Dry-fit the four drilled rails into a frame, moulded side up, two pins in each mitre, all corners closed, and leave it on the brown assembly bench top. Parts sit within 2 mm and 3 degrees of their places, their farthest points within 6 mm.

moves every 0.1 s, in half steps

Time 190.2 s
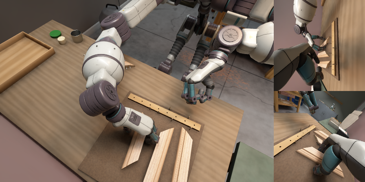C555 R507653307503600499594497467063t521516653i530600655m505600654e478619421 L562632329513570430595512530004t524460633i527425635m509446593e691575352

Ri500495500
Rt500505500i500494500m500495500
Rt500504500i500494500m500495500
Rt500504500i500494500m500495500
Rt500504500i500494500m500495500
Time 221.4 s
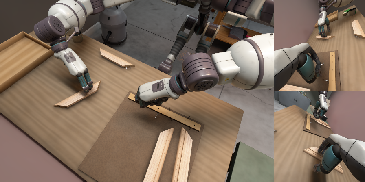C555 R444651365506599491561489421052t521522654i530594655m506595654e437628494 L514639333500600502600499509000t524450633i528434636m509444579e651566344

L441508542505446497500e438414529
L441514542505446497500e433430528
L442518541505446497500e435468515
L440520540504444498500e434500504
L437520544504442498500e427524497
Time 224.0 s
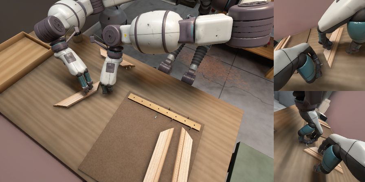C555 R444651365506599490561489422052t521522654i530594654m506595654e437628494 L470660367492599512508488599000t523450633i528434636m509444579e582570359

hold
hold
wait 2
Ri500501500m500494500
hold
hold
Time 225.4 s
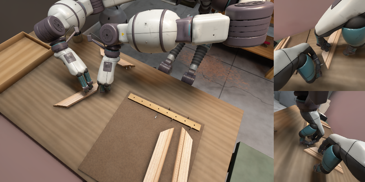C555 R444651365506599491561489422052t521522654i529594654m506594654e437628494 L467659368492599512508488599000t523450633i528434636m509444579e580570360

L485504497
Ri501501501m500495501
hold
L494508494
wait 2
L493508495
hold
Rm499495501 L490508494
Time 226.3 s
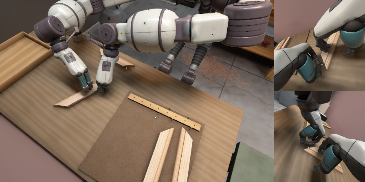C555 R444651365506599491561489422052t521522654i530594654m506594654e437628494 L466658368492599512508488599000t523450633i528434636m509444579e579570361

L490508494
L490508494
L491508496
Ri501501502 L490506494
hold
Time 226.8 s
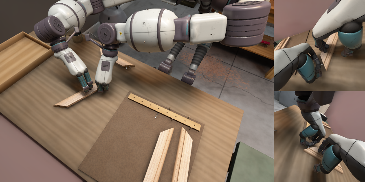C555 R444651365506599491561489422052t521522654i530594654m506594654e437628494 L465658368492599512508488599000t523450633i528434636m509444579e579570361

Rm499496501 L491510496
L492512498
hold
L491508496
Ri501501500
hold
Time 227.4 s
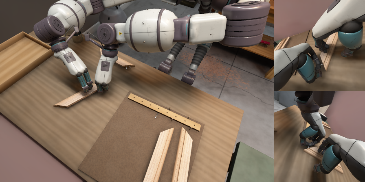C555 R444651365506599491561489421052t521522654i530594655m506594655e437628494 L465658368492599512508488599000t523450633i528434636m509444579e578571361

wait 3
Rm500498501
hold
hold
L489508492
L491508491t506482490i504519486
L491508491
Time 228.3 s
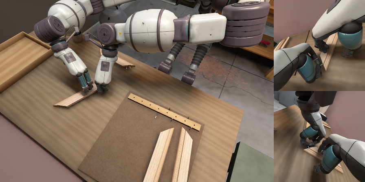C555 R444651365506599491561489421052t521522654i530595654m506594654e437628495 L464658368492599512508488599000t523450633i528434636m509444579e579571361

Rm500498501
hold
hold
L491508496
hold
L492508498
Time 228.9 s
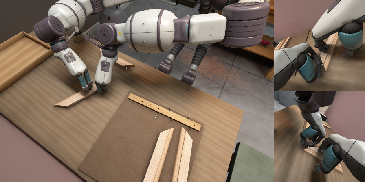C555 R444651365506599491561489421052t521522654i530595654m506594654e437628494 L465659367492599512508488599000t524450633i528434636m509444579e579571361

Ri500500502
hold
hold
Rm499498501 L489506497
L486506496
hold
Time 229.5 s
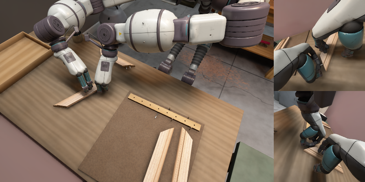C555 R444651365507599491561489421052t521522654i530594655m505594655e437628494 L464659367492599512508488599000t524450633i528434636m509444579e578571361

L486508496
Ri501500501 L485508497
Ri501500500
Rm500499501
hold
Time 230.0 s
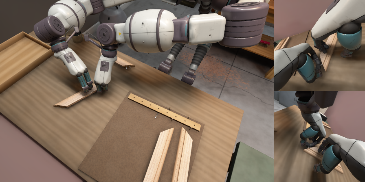C555 R444651365506599491561489421052t521522654i530594655m505594654e437628494 L464659368492599512508488599000t524450633i528434636m509444579e578571361

Rm500499501
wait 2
L485506497
Rm500500501 L482506496
L480508497
hold
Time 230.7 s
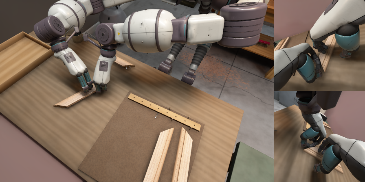C555 R444651365506599491561489421052t521522654i530595654m506594654e437628495 L463659368492599512508488599000t524450633i528434636m509444579e577572362

L483506498
L483506498
hold
Ri501499501
Rm500499502
hold
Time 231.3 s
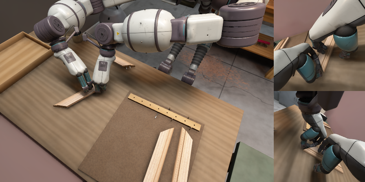C555 R444651365506599491561489421052t521522654i530595654m506594654e437628494 L462658368492599512508488599000t524450633i528434636m509444579e577572362

hold
Rm500500502 L491508496e497494504
Ri500499501 L493508495t505486493i503515490e501494502
Lt502495498i501505497e499494503
Lt500501500i501500500
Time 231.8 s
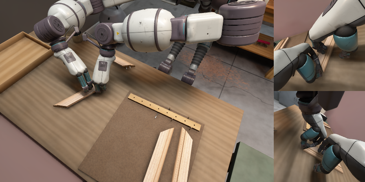C555 R444651365506599491561489421052t521522654i530595655m506594654e437628495 L462658368492599512508488599000t523450634i528434636m509444579e577571362

Ri500498501 L494508497i500499500
Lt500502500i500499500
L493508495i500498500
Lt500503500i500497500
Lt500506500i499492499m500501504
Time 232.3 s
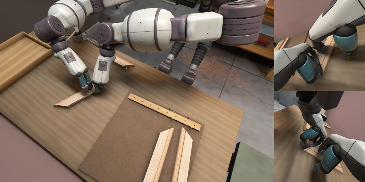C555 R444651365506599491561489421052t521522654i530595655m506594654e437628495 L462658368492599512508488599000t523453634i528431636m509445579e576571362

Lt500506500i498490499m500501508
Ri500497501 Li498491499m500502509
Lt501502500i499498500m500500508
Li500502500m500500506
hold
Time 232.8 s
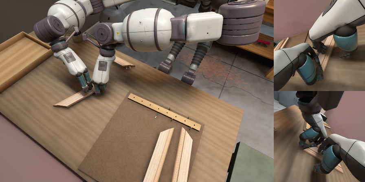C555 R444651365506599491561489421052t521522654i530595655m506594655e437628495 L462658368492599512508488599004t524459634i526424635m509446591e576571362

Ri500497500
hold
Lm500500501
L495508496
L502508495
L510508492
Ri499497500 L516510491
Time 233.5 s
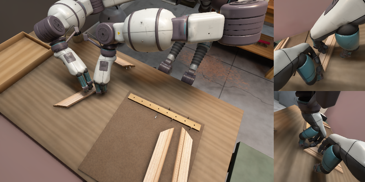C555 R444651365506599491561489421052t521522654i530594655m506594654e437628495 L464658368492599512508488599004t524459634i527424635m509446593e578570362

L518510495
Rm499501502 L511510503
L502512512
L498514517
Ri500497501 L496514514
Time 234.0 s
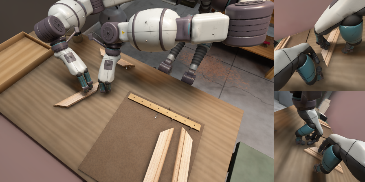C555 R444651365506599491561489421052t521522654i529594654m505594654e437628495 L467659371492599512509488599004t524459634i527424635m509446593e580570360

Rm500501502 L492512507
L488510500
L486508496
Rm500502502 L485508494
L488508495
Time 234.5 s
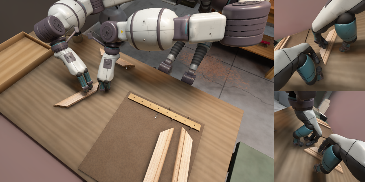C555 R444651365506599491561489421052t521522654i530594655m505594654e437628495 L466660372492599512508488599004t524459634i527424635m509446593e579570361

Rm501502502 L490508494
hold
Ri500496501 L493508495
hold
hold
hold
Ri500496500 Li500501501
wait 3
Ri500496500 L491510496
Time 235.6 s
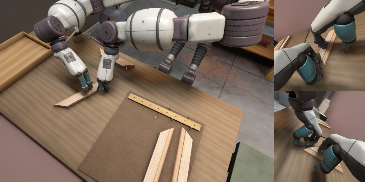C555 R444651365506599491561489421052t521522654i530595655m506594654e437628495 L466660372492599512508488599003t524459634i526425636m509446593e578571361

Rm500502502 L488510495i500500499
L488510495
L486510496e492496507
L484510495
hold
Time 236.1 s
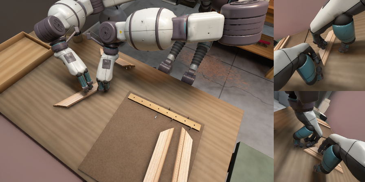C555 R444651365506599491561489421052t521522654i530594654m506594654e437628494 L465660372492599512508488599003t524459634i526425635m509446593e577570362

L485510497
hold
Ri499496501
hold
Rm500503503
Rm500503502
hold
hold
Ri500496500m500504502
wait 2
L500502496i500501500
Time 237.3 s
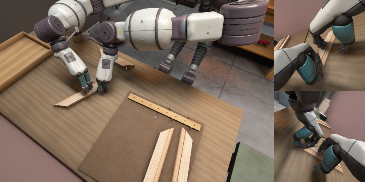C555 R444651365506599491561489421052t521522654i530594655m505594654e437628495 L465660372492599512508488599004t524459634i526424635m509446593e577570362

L511492494
L511466492
Rm500503502 L509442491501502497500e524462498
L510430485499510498500e534456495
L519440476499522498500e550458486
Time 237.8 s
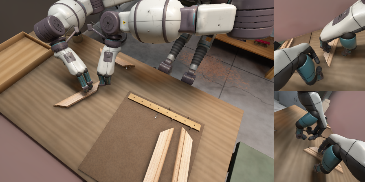C555 R444651365506599491561489421053t521522654i530595655m506595654e437628495 L469648371492599512511489599003t524459634i527425635m509446593e583563361

Ri500494500 L534466458500538500500
L548490446498554501500
L557506437496562502500e618510444
L558510436496566502500e622516449
Ri500494501 L558510436496568502500e624528452
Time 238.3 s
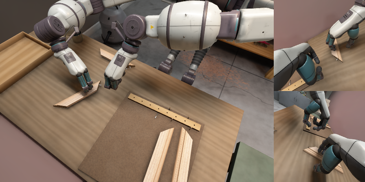C555 R444651365506599491561489421052t521522654i530595654m506594654e437628495 L483642359497599510555493583003t524459634i527425635m509446593e609562350

L558512436496568502500e621536459
L560514435496568502500e616540466
L559514438496568502500e608544473
Ri500493500m500503502 L555512438496564502500e589548479
L551512440496562502500e580550484
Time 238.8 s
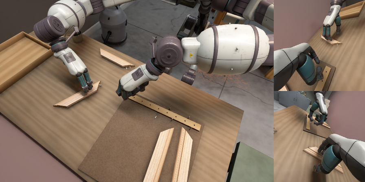C555 R444651365507599491561489421052t521522654i530595655m506594654e437628495 L500642344500600504593498536003t524459634i527425635m509446593e637572342

L551514443496560502500e569562485
L549512444498558501500e558588484
L549514444497560499500e540610485
L552522442497564499500e526600490
L546530447498562501500e516570496
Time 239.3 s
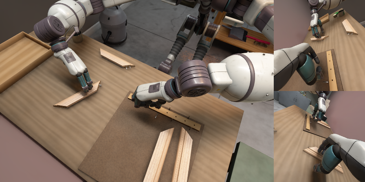C555 R444651365507599491561489421052t521522654i530594655m506594654e437628495 L515644331500600499598500482003t524459634i527425635m509446593e651593339

L532542462500552500500e496548497
L516548475501540497500e483538498
L505542484503528496500e478526498
Ri500493499 L499532489503516496500
L495518491501508497500
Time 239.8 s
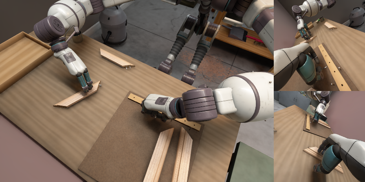C555 R444651365507599491561489421052t521522654i530594655m506594654e437628495 L521651326499600499587500451003t524459634i527425635m509446593e650602338

hold
hold
Ri499494500
Rm500505503
hold
Ri499494501
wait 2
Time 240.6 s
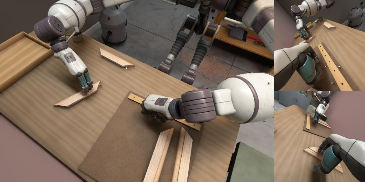C555 R444651365506599491561489421052t521522654i530595655m506594654e437628495 L521652325500600498586500449003t524459634i527425635m509446593e649602338

hold
Ri500493500 L500524496502496499500
L504540495504492498500
L505540493504492498500
L500524491
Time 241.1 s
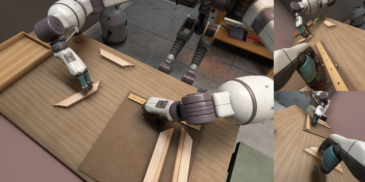C555 R444651365506599491561489421052t521522654i530594655m506594654e437628495 L523657326500600500588500453003t524459634i527425635m509446593e651605339

Ri499493500 L496514493
hold
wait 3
Rm500505503
L494510494
hold
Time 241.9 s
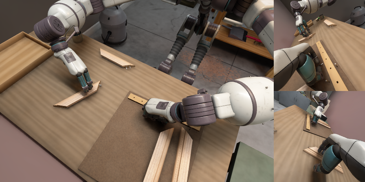C555 R444651365506599491561489421052t521522654i530594655m506594655e437628495 L523658325500600500588500453003t524459634i527425635m509446593e652605339

hold
Li500499500
Ri500492499
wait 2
L493510495
Rm500506503
hold
Li500500501
Rm500507503 Lt500500499
hold
Ri500493500
Li499499501
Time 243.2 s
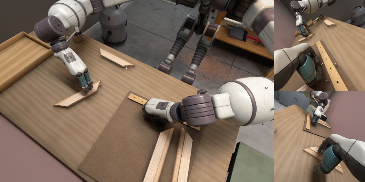C555 R444651365506599490561489421052t521522654i530594654m506594654e437628495 L523658325500600500588500453003t524459633i527425635m509446593e651605339

L495510496
hold
Ri499492500 Lt500499501i500501501
Lt500496500i501505500
Lt500495500
Li501505500
Lt500497500i500504500
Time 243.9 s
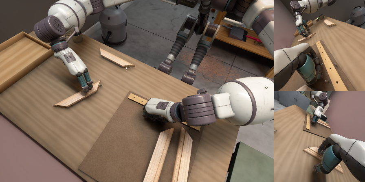C555 R444651365506599491561489421052t521522654i530595655m506595654e437628495 L523658325500600500588500453000t524454633i528430635m509446593e652605339

Lt500497500i500504500
Ri500491500 Lt500497500i500504500
Lt500496500i500502501
Lt500501500i500499501
Lt500499499i500501499m500500499
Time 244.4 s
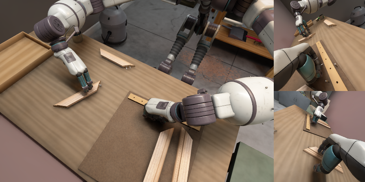C555 R444651365506599491561489421052t521522654i530595655m506595654e437628495 L523658325500600500588500453000t524452634i528434635m509446593e652605339

Lt500498498i500503498m500500496
Lt500496498
Lm500500496
Ri499491500 L494506494i501504498m500500496
L494502494t501493497i501507497m500500496
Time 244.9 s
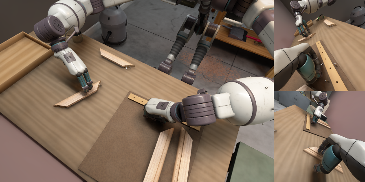C555 R444651365506599491561489421052t521522654i530595655m506594654e437628495 L523658325500600500588500453000t524452633i528434635m509446588e652605339

L493494495t502491496i502509496m500500496
L493490495i502509495m500500496
Ri500490499 L493488495m500500496
L494488494m500500496
L493488492m500499497
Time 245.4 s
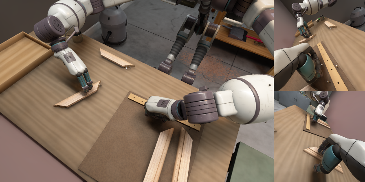C555 R444651365506599491561489421052t521522654i530594655m506594655e437628495 L524654325500600500588500453000t525451633i528434635m509446581e652604339

L492488493
L493490495
hold
Ri499491499 L494504494
hold
hold
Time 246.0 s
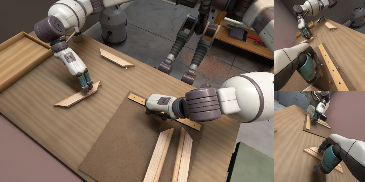C555 R444651365506599491561489421052t521522654i530594654m506594654e437628495 L523650325500600500588500453000t525451633i528434635m509445579e651603338

Rm500508503
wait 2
L493490495t502486492i502513491
L493468495502498499500t503482489i503517488e500478500
Rm500508503 L487452498502492499500e503466501
L480452504502484499500t503481489i503518488m500499499e498466501
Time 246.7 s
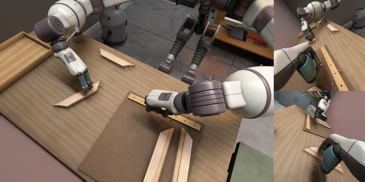C555 R444651365506599491561489421052t521522654i530594654m506594654e437628495 L523642326500600500590500457000t524451633i528434635m509445579e651599338

L460470518504464498500e501468502
Rm500508503 L441492530505444497500e496464502
Ri500491500 L434512538508434498500e490450503
L433512539506434499500e478436505
Rm500509503 L434514538506434499500e464440506
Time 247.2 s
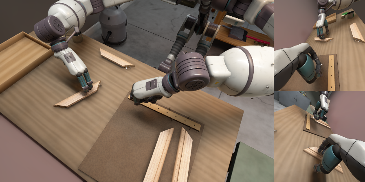C555 R444651365506599491561489421052t521522654i530595655m506594654e437628495 L509639336501600506600499507000t524451633i528434636m509444578e648587339

L434516538506436499500e458448507
Rm500508503 L434518538506436499500e445458507
L433516537504434498500e431470508
L433516539504432498500
L432518542505430497500
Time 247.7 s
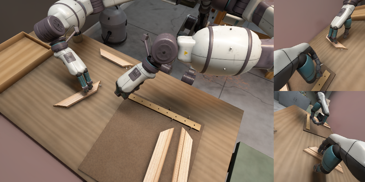C555 R444651365506599491560489421052t521522654i530595655m506595654e437628495 L495641346497599511582496557000t524451633i528434636m509444578e632577341

L427514542505428497500e388470525
L427516542504426495500e379472532
L427518542504426495500e372476541
Ri499490499 L427520542504428495500e368488547
L432530538504438495500e380500548
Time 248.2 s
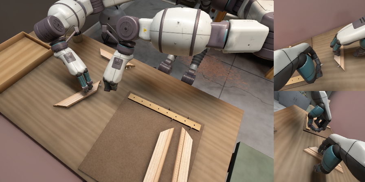C555 R444651365506599491561489421052t521522654i530595655m506594654e437628495 L476643359490599513524490596000t524451633i528434636m509444578e602571349

Ri499489499 L440552528503456496500e405518539
L450568514501474497500e429530528
L463570504e456534515
L474558498e474528507
Rm500508503 L482544496500500500500e486524503
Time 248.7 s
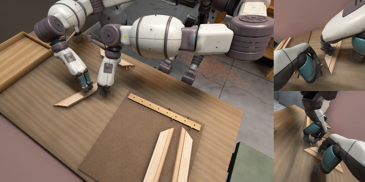C555 R444651365506599491561489421052t521522654i530594655m506594654e437628495 L467657363490599512508489599000t524451633i528434636m509444578e585578355

L485526494e494512501
Le500502500
hold
hold
hold
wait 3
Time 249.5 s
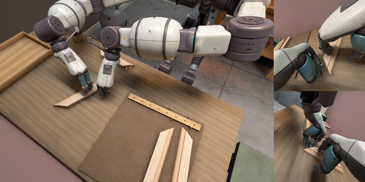C555 R444651365506599491561489421052t521522654i530594655m506594654e437628495 L466658363489599512508489599000t524451633i528434636m509444578e584579356

L489510497
L485510497
Li504519487
Ri500489499
hold
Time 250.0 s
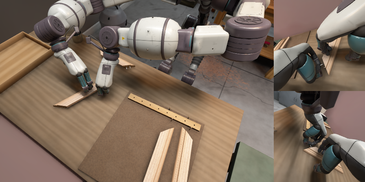C555 R444651365506599491561489421052t521522654i530594654m506594654e437628495 L465659363489599512508489599000t524451633i528434636m509444578e583580356

hold
hold
Ri500489500
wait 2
Rm500509503 L493508495
L490508494
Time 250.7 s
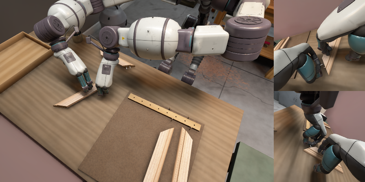C555 R444651365507599491560489421052t521522654i530594655m506595655e437628495 L465659363489599512508489599000t524451633i528434636m509444578e583580356

Rm500508503
Ri499488499 L490510494
L488508495
L488508495
hold
